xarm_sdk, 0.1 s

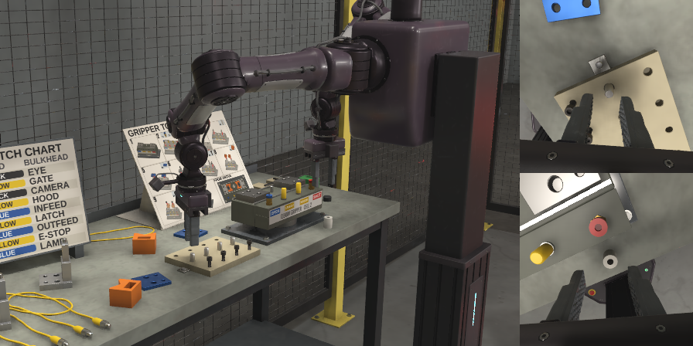R 331 -104 119, 0 -1 -100, -35 -94 1, 44. L 394 364 64, 0 0 -100, 87 -49 0, 28. Base. Camera -737 1559 657, 59 -76 -25, -79 -62 1
right.set_servo_cartesian([330.8, -103.9, 119.1, 179.6, -0.1, -20.3])
right.set_gripper_position(340)
left.set_servo_cartesian([394.3, 364.5, 63.9, -180.0, -0.1, 60.6])
left.set_gripper_position(213)
base.move(0.0, 0.0, 0.0)

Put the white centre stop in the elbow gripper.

right.set_servo_cartesian([318.1, -103.1, 85.8, 180.1, 0.1, -7.2])
left.set_servo_cartesian([395.2, 364.0, 63.9, -180.0, 0.0, 60.6])
base.move(-0.2, 0.0, 0.0)
